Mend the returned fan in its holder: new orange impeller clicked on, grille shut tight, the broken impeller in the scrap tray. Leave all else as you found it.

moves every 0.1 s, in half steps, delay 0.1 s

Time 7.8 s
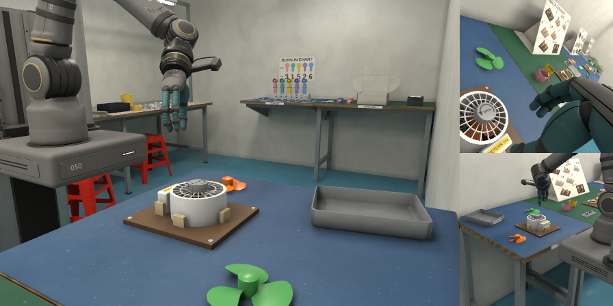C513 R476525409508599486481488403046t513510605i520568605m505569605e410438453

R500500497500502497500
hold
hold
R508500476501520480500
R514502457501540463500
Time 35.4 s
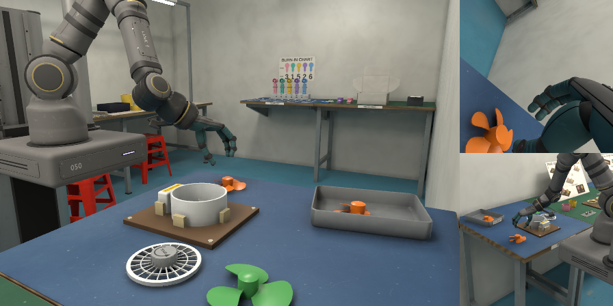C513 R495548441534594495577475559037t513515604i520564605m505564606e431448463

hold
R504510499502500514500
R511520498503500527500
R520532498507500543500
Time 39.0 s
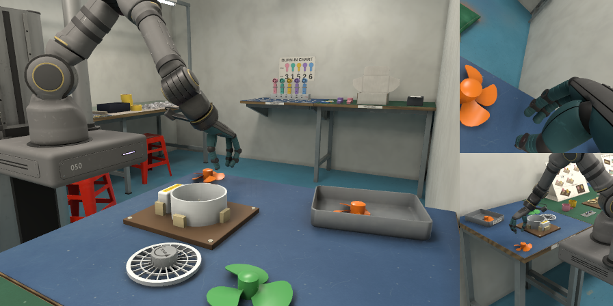C513 R495552445507600500580495560029t512519605i521559606m506561606e436452464

R424490574499490460500
R430498568500490465500
R449500548499494473500i500501500
hold
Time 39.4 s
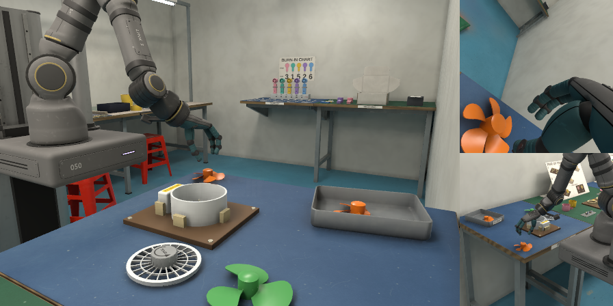C513 R484549456528596501574478564037t512515604i520564605m505564605e424444464

hold
hold
R499500499
hold
R501504499501498504500
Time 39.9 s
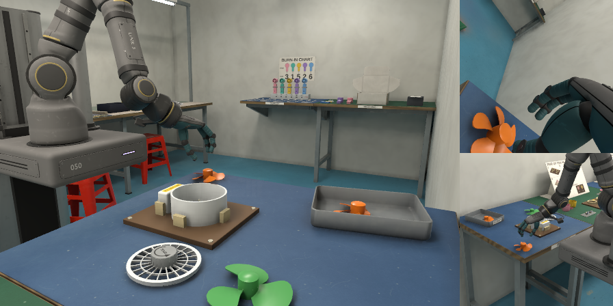C513 R482549459533595501572475565037t512515604i520564605m505564605e422443464

R510514502501498521500
R520528503500500538500
R524538505498500551500
R525544504498500551500
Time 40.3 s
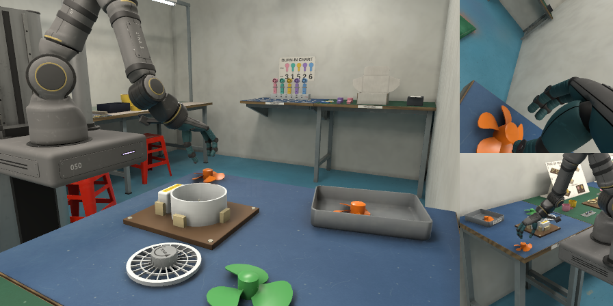C513 R483552459520598501574484565037t512515604i520564605m505564605e424444465

R517544501499500537500
R508540500t500504500i500497500m500496500
R501528499t500505500i500495500m500495500
Rt500505500i500495500m500495500
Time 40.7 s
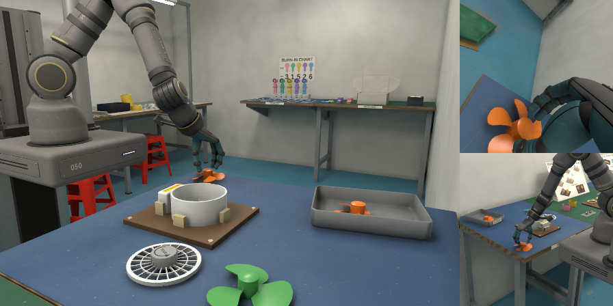C513 R485560460500600501576499565034t512516604i520563605m505562605e431449468

Rt500504500i500495500m500495500
Rt500504500i500495500m500495500
Rt500504500i500495500m500495500
Rt500504500i500495500m500495500
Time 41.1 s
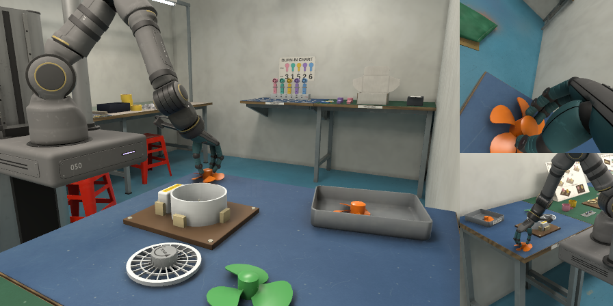C513 R485561460500600501576499565023t513521605i520556605m505557606e433450468

Rt500501500i500499500m500499500
Rt501511497i499496498m500495497
Rt502520494i498492497m499491496
Rt503525491i498489496m499488495
Rt502523491
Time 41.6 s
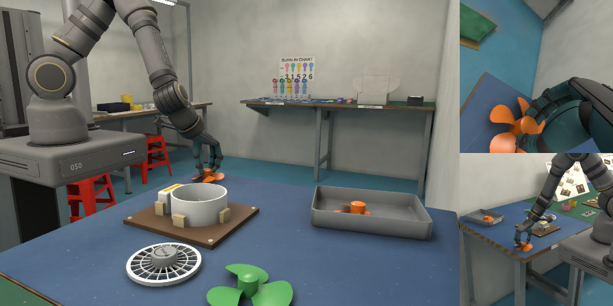C513 R485561460500600501576499565020t513523604i520555605m505555605e433450468

Rt502523491i499488496
Rm500488495
hold
hold
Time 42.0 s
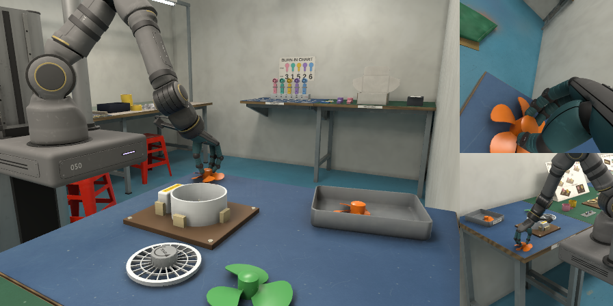C513 R485561460500600501576499565018t513524604i521555605m505555605e433450468

R500474500
R500448497
R499412487499502496500e428454485
R498394472497504491500
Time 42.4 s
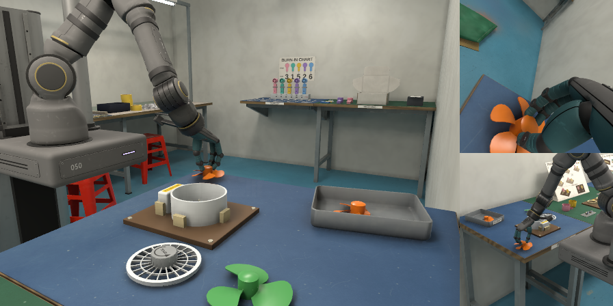C513 R486558460500600501576499565018t513524604i521554605m505555605e430448468

R497404435495510477500
R495430398491516464500
R495458368490520457500
R495474354490522460500
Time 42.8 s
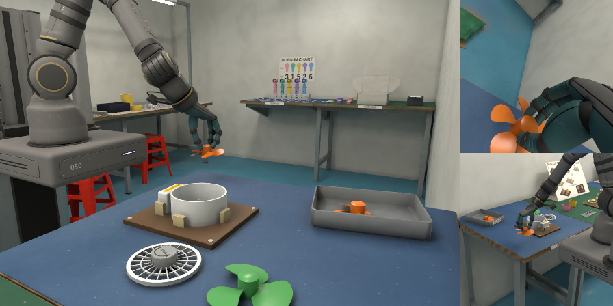C513 R485542451511599498578493562018t513524604i521554605m505555605e417440462

R497484350494524473500
R500492347499524490500
R504498346507524510500e581540479
R507504346512524527500e596554474
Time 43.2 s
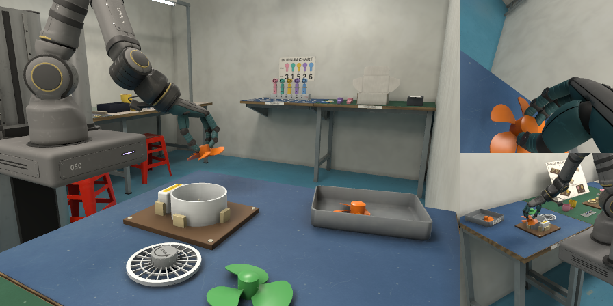C513 R485539428527596492583481552018t513524604i521554605m505555605e419441457

R506510352516522540500e602568462
R505518361517520544500
R502534400513516534500
R501546442508510520500
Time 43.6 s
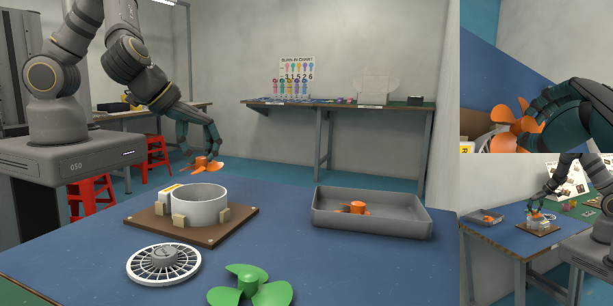C513 R486540403509600497591493540018t513524604i521554605m505555605e435451451

R498538477
R499522493
hold
hold
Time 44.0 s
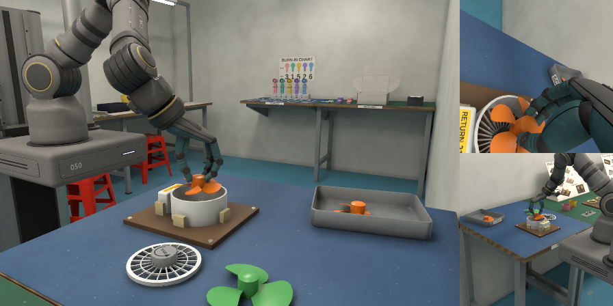C513 R486546396500600501593500536018t513524604i521554605m505555605e441458446

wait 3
R500500500
R500504500
R500508500
R500512500
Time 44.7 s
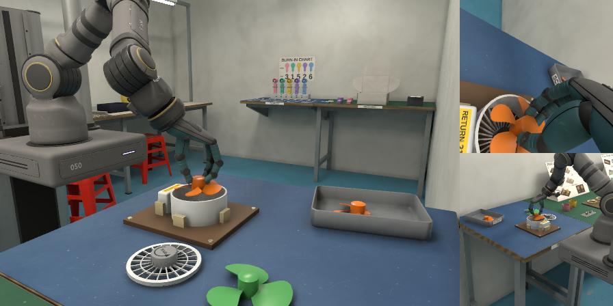C513 R486547396500600500593500536018t513524604i521554605m505555605e441458446

R499514499
R499516499
R500514497
R501514499t501522492i497487496
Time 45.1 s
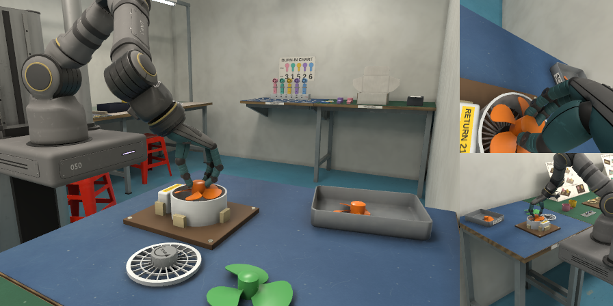C513 R486549396500600500593500536018t513524604i521554605m505555605e442459446

R501514499
R500516500
R499514499
hold
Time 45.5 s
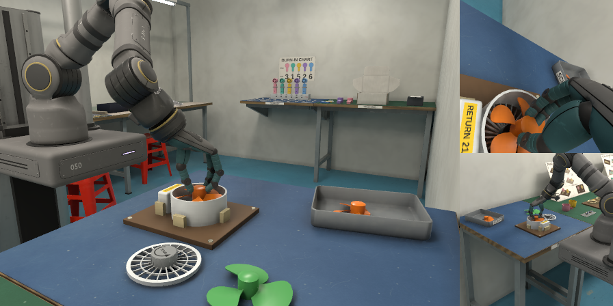C513 R486551396500600500593500536019t512524604i520554605m505555605e443460445

hold
hold
R500506500
R500512500t502524491
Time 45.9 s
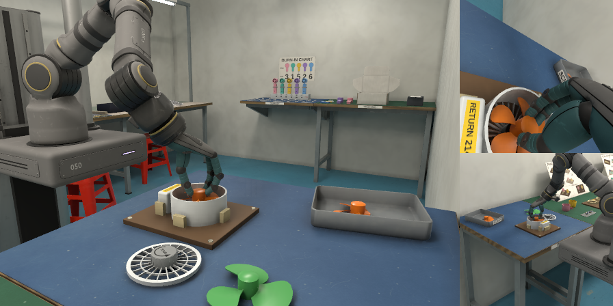C513 R486553396500600500593500536019t512524604i520554605m505555605e443461445

R500518500t502525490i498486495
R500520500m500487494
R500522500
R500524500m500488495
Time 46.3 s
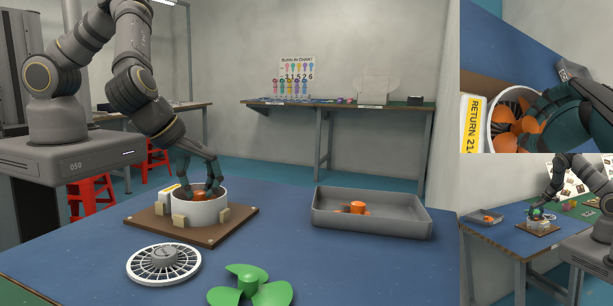C513 R486554396501600500593499536018t512523604i520554605m505554605e444462444

R499524499t503526490i498487496m499488495
R499522499
R499512499
R499502499
R499498499
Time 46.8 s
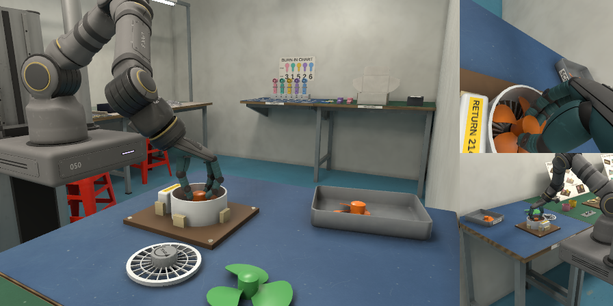C513 R486554396501600500593499536018t512523604i520554605m504554604e444462444

R499494499
hold
hold
hold
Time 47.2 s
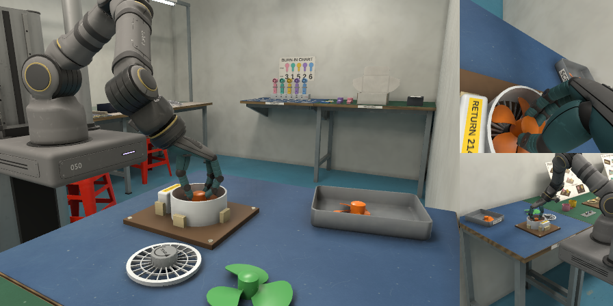C513 R486554396500600500593500536018t512523604i520554605m504554605e444461444

hold
hold
R500498500
R500496500
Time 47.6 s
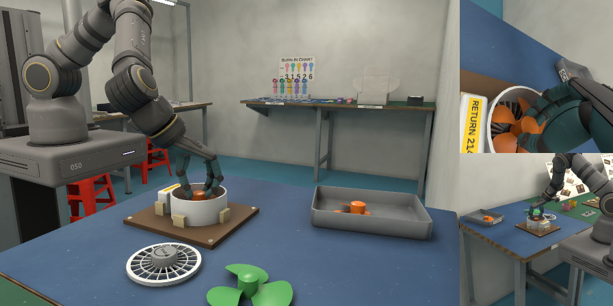C513 R486554396500600500593500536018t512523604i520554605m504554605e444461444

hold
hold
hold
R500500500t502520494i499490497m500490497
R500502500t501507498i500497499m500497499
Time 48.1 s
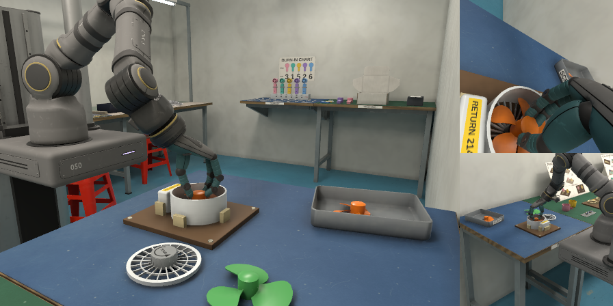C513 R486553397500600500593500536018t512523604i520554605m504554605e443461444

Rt500499500i500501500m500501500
R499496499t500501500i499500500m500500499
R499474499t500500499i499500500m500500499
R496450493497502497500t500500499i500501500m500501500
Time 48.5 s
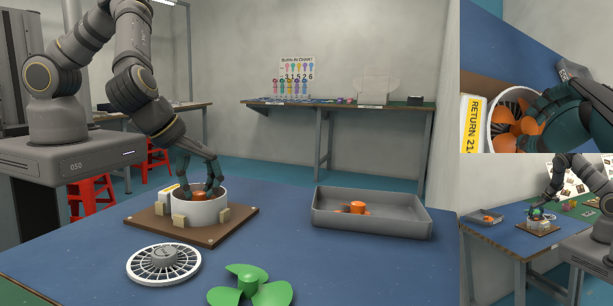C513 R486554397500600500593500536022t512521604i520555605m504556605e444461444

R486436467486510483500t500497500i500505500m500504500
R471440434474520467500t500490501i500511500m500511501e459460500
R458460400468530456500t501489501i500512500m501511501e465474480
R450484377466538455500m501508500e482496460
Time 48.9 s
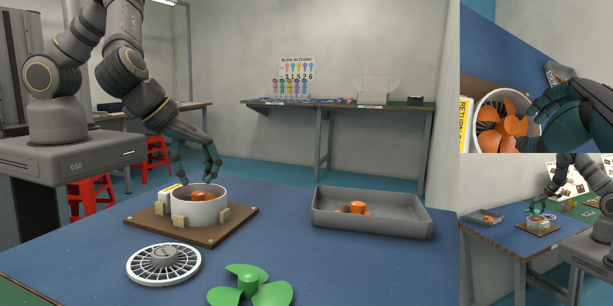C513 R484545392508600494595494532030t512518604i519561606m504560605e439456445

R448512365473542465500
R449530367482540478500
R459538385492534488500m500501500
R469534411497526494500
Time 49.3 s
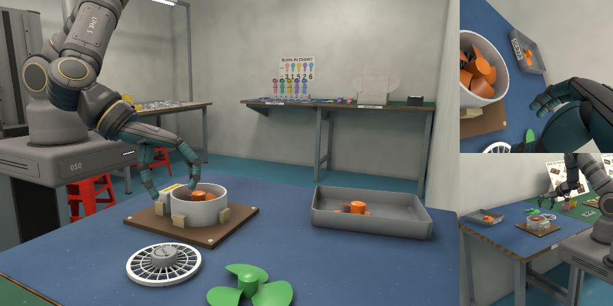C513 R477545371525594475597478514046t513510605i519569605m505568605e437457438

R481524447500516497500
hold
R497504491
hold
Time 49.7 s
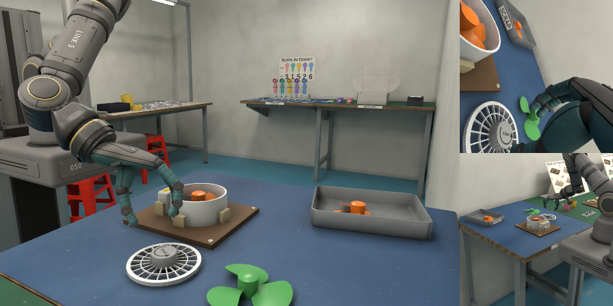C513 R473549360524593472597476503046t513510605i519569605m505568605e439462431

hold
hold
hold
R506510495511500509500
R513520491523500519500
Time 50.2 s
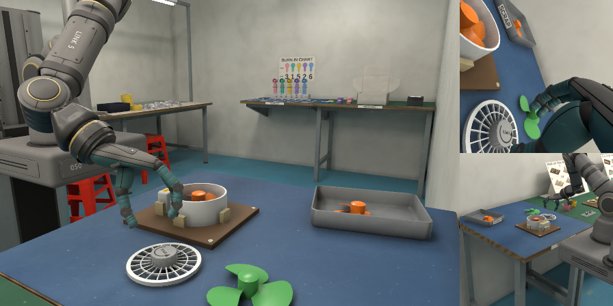C513 R473549360524593472597476502046t513510605i519569605m505568605e439463431

R520532484536500530500
R522540480541500535500
R519542482536500532500
R513542488529500525500
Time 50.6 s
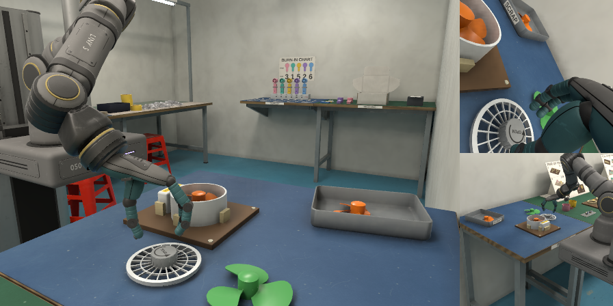C513 R475555358509599490600491500046t513510605i519569605m505569605e441468427

R507538493516502515500
R503532497t500503500i500497500m500497500
R501522499503500503500t500505500i500495500m500495500
Rt500505500m500495500
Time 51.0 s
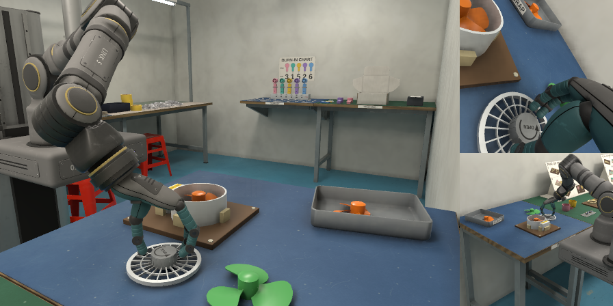C513 R476561357500600500600500499044t513511605i519567605m505567605e443476423

Rt500505500i501495500m500495500
Rt500504500i501495500m500495500
Rt500504500i500495500m500495500
Rt500504500i500494500m501500500
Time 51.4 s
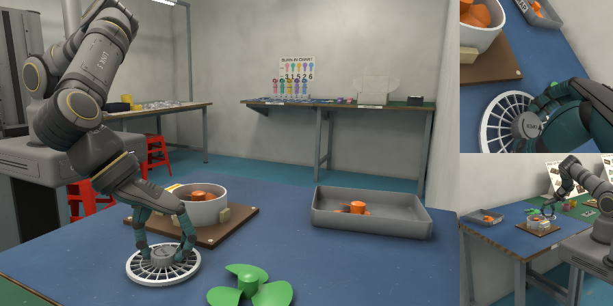C513 R477562357500600501600500499033t513516605i520561605m505561605e443477422

Rt499500500i500494500m500501500
Rt500508499i499496499m500496499
Rt501516496i499493498m499492498
Rt501514497i499496498m500494498
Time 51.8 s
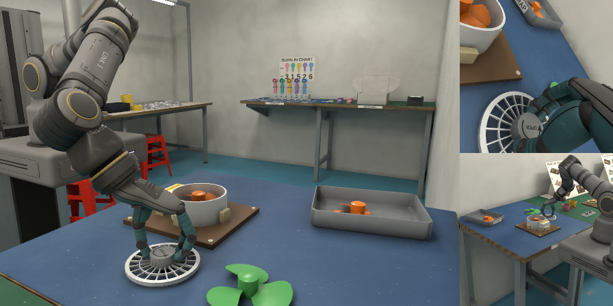C513 R477562357500600500600500499030t513517605i520558606m505560605e443477422

Rt501515496i499494498m500494498
Rt501515496i499493498m500493497
Rm500492498
hold
hold
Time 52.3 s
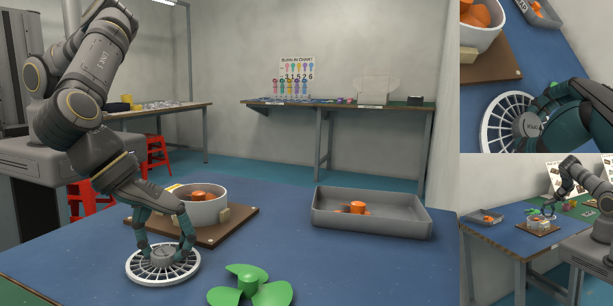C513 R477562357500600500600500499029t513518604i520559605m505560605e443477422

R500476500
R500448500
R500410506497496497500e493456528
R501390516492490494500
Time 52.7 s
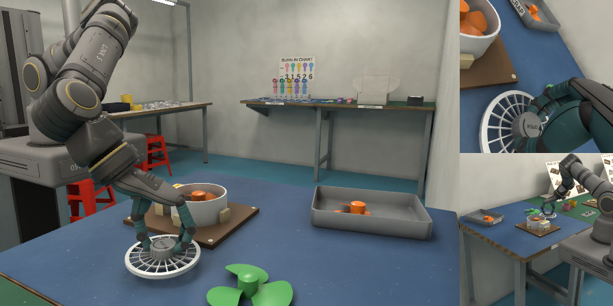C513 R477557357500600500600500499029t513518604i520559605m505560605e442475423

R506398538479474487500
R509420563468458478500t502517496i499491498m499491497
R513450581463446475500t502519495i499490498m499490497
R515468590461438476500t502521494m500489496
